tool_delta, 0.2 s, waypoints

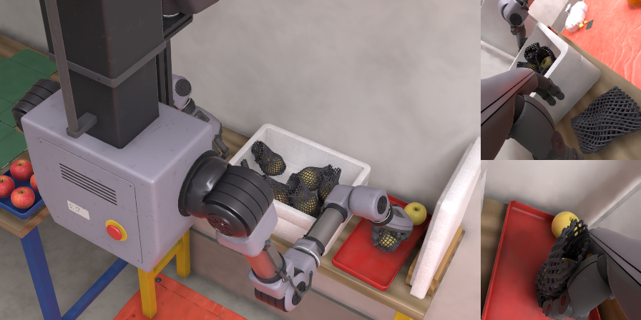R 431 1350 1148, 0 100 0, 89 0 45, 56, tips 15 12 125, 24 83 125, 5 83 126, -11 41 61, -27 39 55. L -50 1274 1382, 15 97 21, -82 0 57, 82, tips 15 2 124, 25 -95 126, 5 -95 126, -11 -40 66, -27 -38 59. Base. Camera 1376, 2 69 73, 100 -3 0

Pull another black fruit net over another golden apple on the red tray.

R500500498500500500485t501505499i500498501m500499500r500500501l500499501 L500500500500500500499t500500500i500500500m500500500r500500500l500500500
